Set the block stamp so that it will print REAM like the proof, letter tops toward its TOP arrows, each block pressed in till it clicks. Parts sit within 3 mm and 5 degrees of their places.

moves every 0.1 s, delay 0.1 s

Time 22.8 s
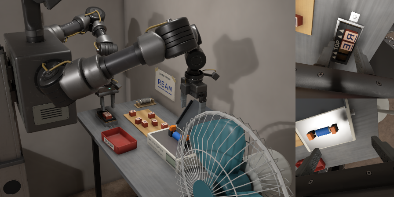C524 R543648545500600500544500410110e521562489 L456684636500600500422500437047e435583683

L556486488500460500500
L560496488500458500500
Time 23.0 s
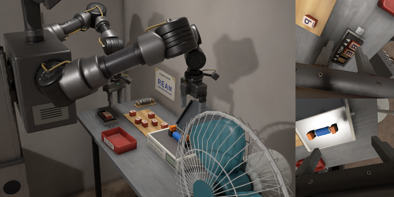C524 R543648544500600500544500410110e521562489 L464681634500600500438500422047e437581681

L560500488500458500500
L560501487500458500500e530508468
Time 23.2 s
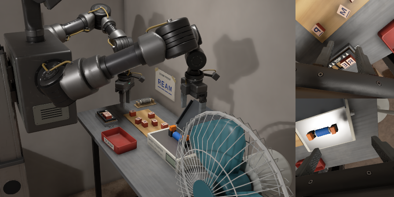C524 R543648544500600500544500410110e521562489 L477680632499600500464500407047e443581676

L560502487500458499500e529510466
L559508487501460499500
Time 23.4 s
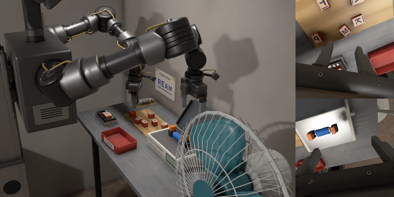C524 R543648545500600500544500410110e521562489 L490680629499600499494499400047e449583669

L554515489501464500500
L538520492500476499500
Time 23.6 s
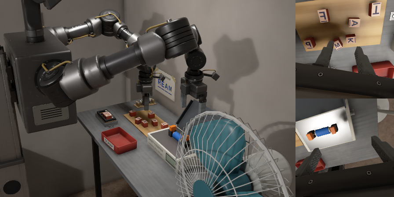C524 R543648544500600500544500410110e521562489 L501682626499600500522500402047e456586661

L521522497500489499500
L507518500
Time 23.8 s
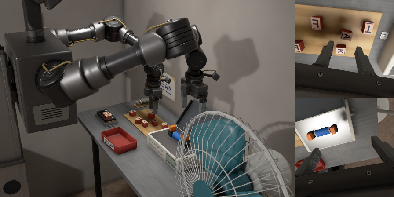C524 R544648544500600500544500410110e521562489 L509686625499600499537500407047e460591654

L501511500
L500505500
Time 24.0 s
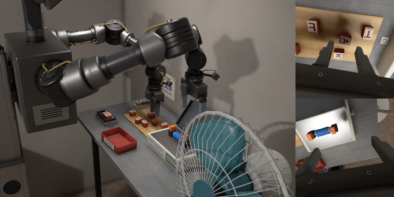C524 R543648545500600500544500410110e521562489 L510690625499600499537500407047e462595652

hold
hold
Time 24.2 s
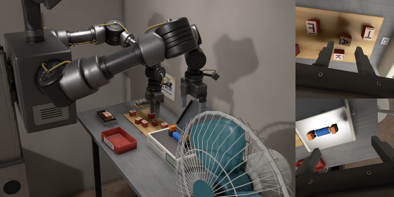C524 R543648544500600500544500410110e521562489 L510691625500600500537500407047e462595652

hold
L500509501
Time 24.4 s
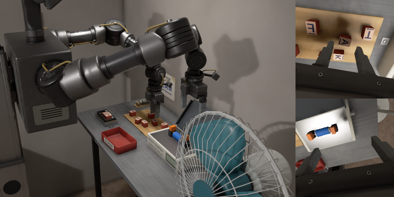C524 R543648544500600500544500410110e521562489 L510691625500600500537500407047e462595652

L500519501501500499500
L500525500
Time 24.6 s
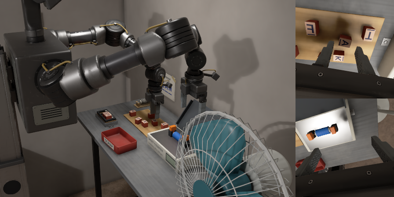C524 R543648544500600500544500410110e521562489 L510694625500600500537500407047e462598652

L500523500
L500514500
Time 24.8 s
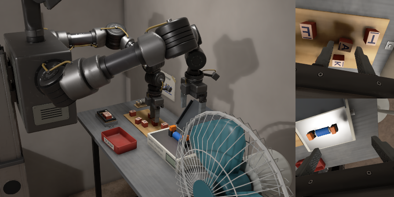C524 R543648544500600500544500410110e521562489 L510699625500600500537500407047e463601651

hold
L500500500
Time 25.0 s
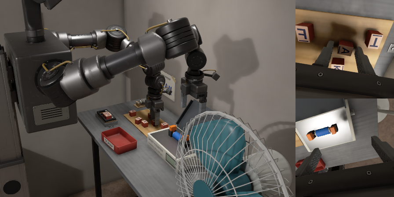C524 R543648544500600500544500410110e521562489 L510701625500600500537500407047e463602651

L500500500500500500460
L500500500500500500460
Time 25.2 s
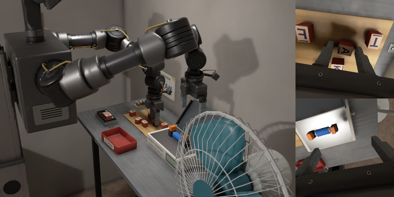C524 R543648544500600500544500410110e521562489 L510701625500600501537500407047e463602651

L500500500500500500460
L500499500500500500463
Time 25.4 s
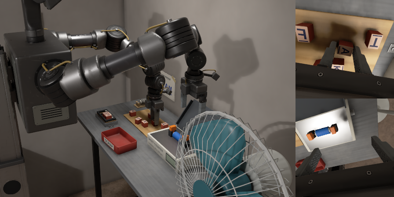C524 R543648544500600500544500410110e521562489 L510701625500600501537500407030e463602651

hold
hold
hold
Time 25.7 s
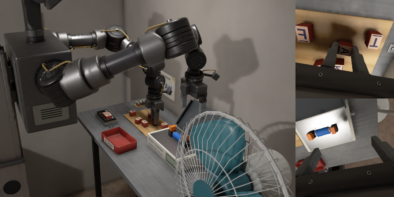C524 R543648544500600500544500410110e521562489 L510701625500600501537500407029e463602651

hold
L500487500
L498472501500498500500
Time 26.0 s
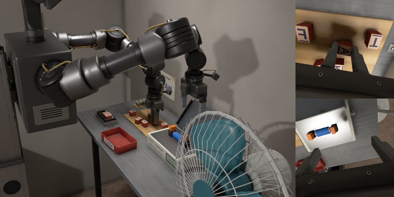C524 R543648544500600500544500410110e521562489 L510700625500600501537500407029e463601651

L489459503500489500500
L476456506500479500500e484471526
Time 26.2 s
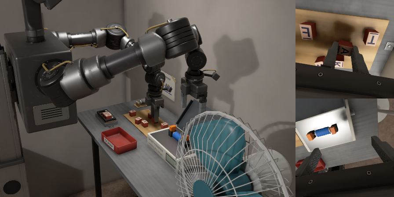C524 R543648544500600500544500410110e521562489 L510695625500600501538500407029e462598652

L463465511499468500500e478474533
L452479515499461501500e473480537
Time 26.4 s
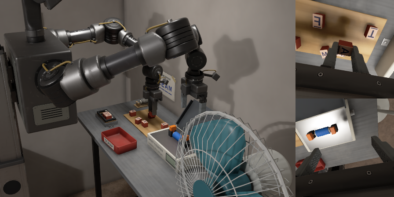C524 R543648544500600500544500410110e521562489 L506686626501600501551500414029e459592658

L446491517499458501500e470490539
L444497517500457501500e470490535
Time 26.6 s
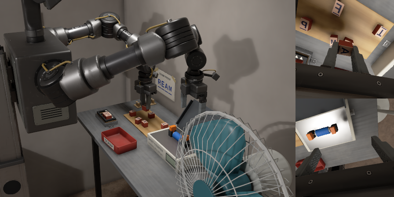C524 R543648544500600500544500410110e521562489 L496681629501600500572500430029e453588665

L444500516500456501500e470493532
L443501515499456501500e468497531
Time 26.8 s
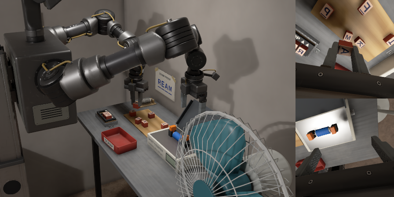C524 R543648545500600500544500410110e521562489 L482680633501600501593499462029e444585676

L443501516499457501500e466504531
L444502516499458501500e465505529
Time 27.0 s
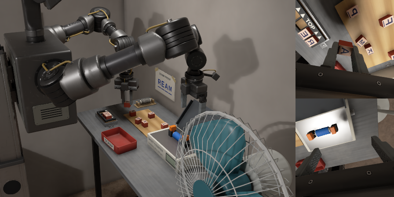C524 R543648544500600500544500410110e521562489 L470680636501600500600499493029e436586683

L448506515500461501500
L454509513500467501500
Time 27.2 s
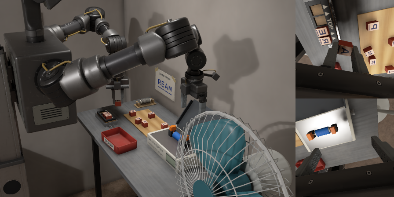C524 R543648544500600500544500410110e521562489 L459681640501600500597499522029e429587688

L466512509500478501500
L478513506500489501500
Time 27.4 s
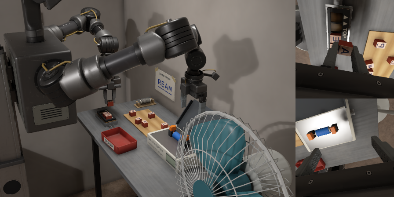C524 R543648545500600500544500410110e521562489 L452682642500600500592500539029e427588690

L490513503
L496511501
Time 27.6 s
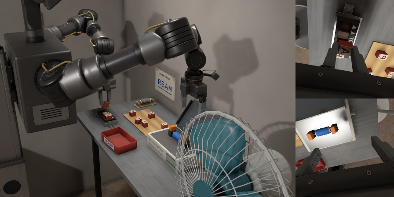C524 R543648544500600500544500410110e521562489 L447685643500600500588500548029e424591693

L499508500500500500500
L500504500
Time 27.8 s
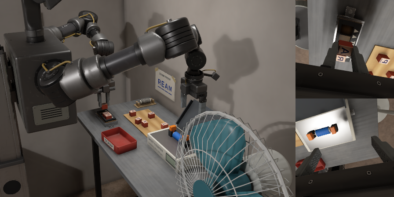C524 R543648544500600500544500410110e521562489 L446688643499600500588501548029e423593693

L500502500
hold
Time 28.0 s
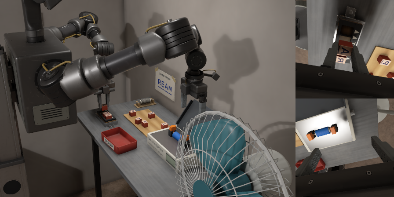C524 R543648544500600500544500410110e521562489 L446688643500600500588500548029e423593693

hold
hold
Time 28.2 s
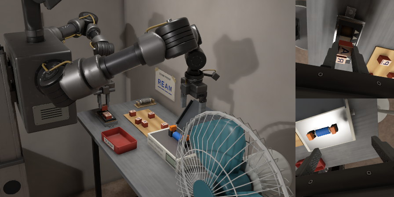C524 R543648544500600500544500410110e521562489 L446689643500600500588500548029e423594693

L500504500
L500509500
L499512500
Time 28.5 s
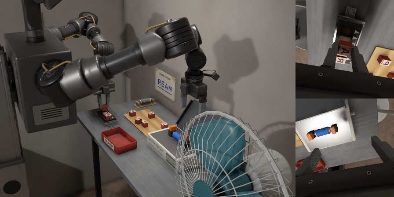C524 R543648544500600500544500410110e521562489 L446690643500600500588500548029e424595693

L500512500
L500511500
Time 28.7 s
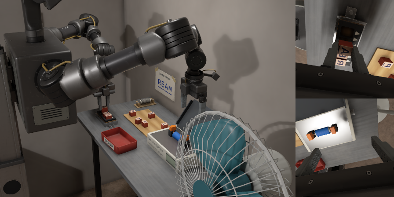C524 R543648544500600500544500410110e521562489 L446692643500600500588501548029e424597693

L500509500
L499508500
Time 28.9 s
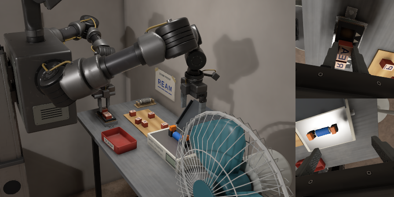C524 R543648544500600500544500410110e521562489 L446694643500600500588500548029e424598693

L500507500
L500504500
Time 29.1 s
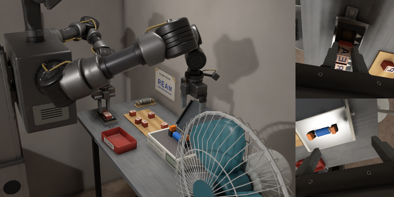C524 R543648544500600500544500410110e521562489 L446696643500600500588500548029e424600693

L500501500500500499500
hold
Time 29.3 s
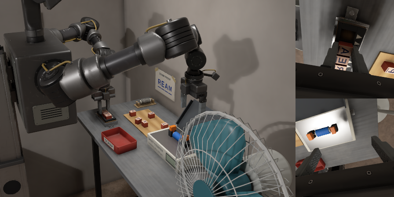C524 R543648544500600500544500410110e521562489 L446697643500600500588500548029e424600693

hold
L500506500
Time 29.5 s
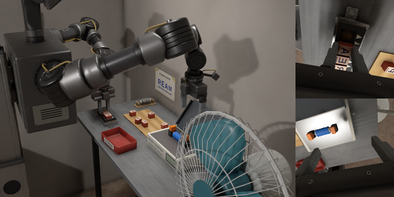C524 R543648544500600500544500410110e521562489 L446697643500600500588500548029e424601693

L500509500
L500512500
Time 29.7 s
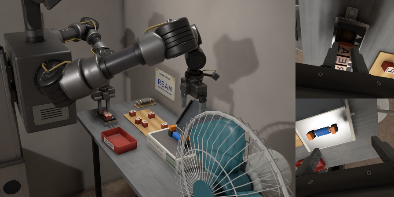C524 R543648544500600500544500410110e521562489 L446697643501600500588499548029e424601693

L500514500
L500514500
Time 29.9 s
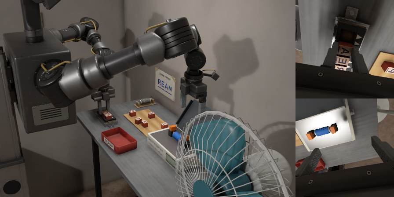C524 R543648544500600500544500410110e521562489 L446697643500600500588500548029e424601693

hold
hold
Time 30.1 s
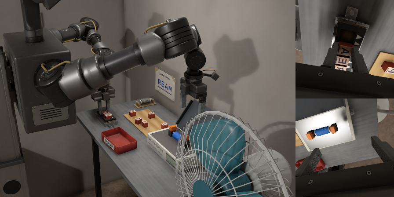C524 R543648544500600500544500410110e521562489 L446697643501600500588499548029e424601693

L500510500e502503499
L500506500e501501500
L500503500
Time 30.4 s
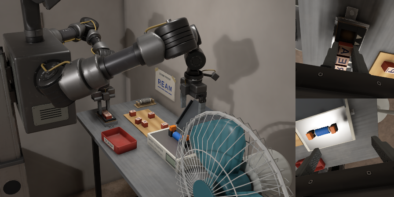C524 R543648544500600500544500410110e521562489 L446697643501600500588499548029e424601693

L500501500500500500515
hold
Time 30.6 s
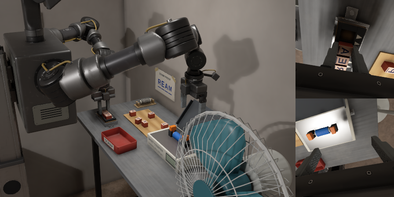C524 R543648544500600500544500410110e521562489 L446697643500600500588500548029e425600693

hold
hold
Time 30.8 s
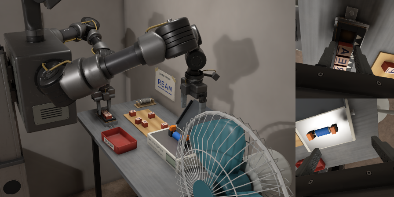C524 R543648544500600500544500410110e521562489 L446697643500600500588500548044e425600693

hold
hold
L500488500
